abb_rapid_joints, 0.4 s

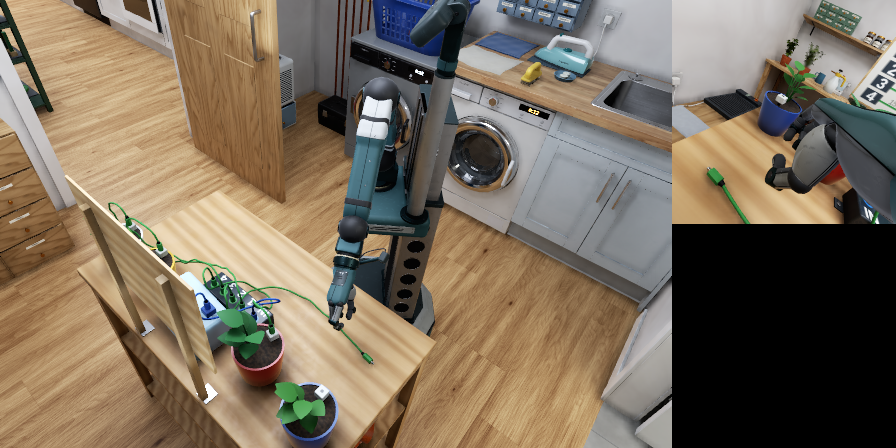R joints -80 24 111 -10 21, 146 623 117, -15 37 -92, 44 85 27, 14, tips 17 27 106, 17 67 108, 7 43 75. Torso joints 517. Base. Camera 170 1245 1038, 1 -73 -69, -100 -6 4
MoveAbsJ [-79.7,23.9,110.7,-10.1,20.9], vmax, fine, tool0;
g_MoveTo 13.5;
Set_thumb [17.1,26.7,106.5];
Set_index [17.2,67.3,108.1];
Set_middle [6.5,43.2,74.8];
Set_torso [516.5];
Set_base [0.0,0.0,0.0];

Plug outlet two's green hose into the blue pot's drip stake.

MoveAbsJ [-81.2,27.7,112.6,-12.7,39.6], vmax, fine, tool0;
g_MoveTo 13.7;
Set_thumb [17.1,26.9,106.5];
Set_index [16.5,67.5,107.3];
Set_middle [6.5,43.2,75.0];
